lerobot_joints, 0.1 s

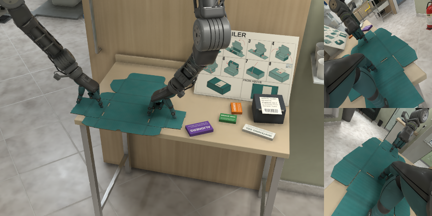R joints -34 21 -31 83 53 -38 -104, 31 -116 817, 0 -2 -100, -16 99 -2, 68, tips 15 -12 123, 18 98 126, 6 44 74, -10 40 66. L joints -43 29 -26 82 84 -24 -119, -15 201 817, -1 2 -100, -16 99 2, 68, tips 15 12 123, 16 -98 126, 6 -44 74, -10 -40 66. Torso joints 688. Base. Camera -1166 -656 1807, 74 33 -59, 40 -92 -1
{"right_j1.pos": -33.7, "right_j2.pos": 21.5, "right_j3.pos": -31.3, "right_j4.pos": 82.8, "right_j5.pos": 53.1, "right_j6.pos": -37.9, "right_j7.pos": -103.7, "right_grip.pos": 71, "right_thumb_x.pos": 15.4, "right_thumb_y.pos": -12.2, "right_thumb_z.pos": 122.8, "right_index_x.pos": 17.5, "right_index_y.pos": 97.8, "right_index_z.pos": 126.1, "right_middle_x.pos": 6.0, "right_middle_y.pos": 43.7, "right_middle_z.pos": 74.2, "right_ring_x.pos": -10.0, "right_ring_y.pos": 40.2, "right_ring_z.pos": 66.1, "left_j1.pos": -43.4, "left_j2.pos": 29.3, "left_j3.pos": -26.4, "left_j4.pos": 81.5, "left_j5.pos": 84.1, "left_j6.pos": -24.1, "left_j7.pos": -119.4, "left_grip.pos": 70, "left_thumb_x.pos": 15.4, "left_thumb_y.pos": 11.9, "left_thumb_z.pos": 122.7, "left_index_x.pos": 15.7, "left_index_y.pos": -97.8, "left_index_z.pos": 125.9, "left_middle_x.pos": 6.1, "left_middle_y.pos": -43.6, "left_middle_z.pos": 74.4, "left_ring_x.pos": -10.0, "left_ring_y.pos": -40.4, "left_ring_z.pos": 66.0, "t1.pos": 687.6, "forward.pos": 0.0, "left.pos": 0.0, "turn_left.pos": 0.0}

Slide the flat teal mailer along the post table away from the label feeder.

{"right_j1.pos": -37.4, "right_j2.pos": 21.9, "right_j3.pos": -30.9, "right_j4.pos": 87.2, "right_j5.pos": 47.2, "right_j6.pos": -37.1, "right_j7.pos": -99.5, "right_grip.pos": 67, "right_thumb_x.pos": 16.1, "right_thumb_y.pos": -12.1, "right_thumb_z.pos": 122.9, "right_index_x.pos": 19.0, "right_index_y.pos": 91.0, "right_index_z.pos": 127.5, "right_middle_x.pos": 6.1, "right_middle_y.pos": 43.6, "right_middle_z.pos": 74.1, "right_ring_x.pos": -10.1, "right_ring_y.pos": 40.0, "right_ring_z.pos": 66.5, "left_j1.pos": -44.2, "left_j2.pos": 29.9, "left_j3.pos": -27.6, "left_j4.pos": 85.5, "left_j5.pos": 75.5, "left_j6.pos": -22.8, "left_j7.pos": -109.8, "left_grip.pos": 67, "left_thumb_x.pos": 15.5, "left_thumb_y.pos": 11.7, "left_thumb_z.pos": 122.8, "left_index_x.pos": 16.3, "left_index_y.pos": -91.4, "left_index_z.pos": 127.2, "left_middle_x.pos": 6.2, "left_middle_y.pos": -43.6, "left_middle_z.pos": 74.3, "left_ring_x.pos": -10.1, "left_ring_y.pos": -39.8, "left_ring_z.pos": 66.3, "t1.pos": 687.6, "forward.pos": 0.0, "left.pos": 0.1, "turn_left.pos": 0.0}
